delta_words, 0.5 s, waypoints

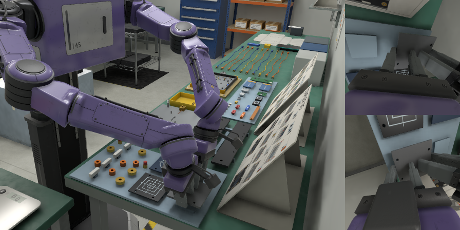R 55 539 636, 15 94 29, 42 -33 84, 32. L 88 540 700, -14 94 -30, -42 -33 -84, 32. Base. Camera 597, 2 44 90, 100 -4 0

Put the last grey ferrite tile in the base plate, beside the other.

R left 6 up 29 away 81 tipaway 1 close 2 L left 9 up 29 away 74 tipnear 1 close 2 B500500500
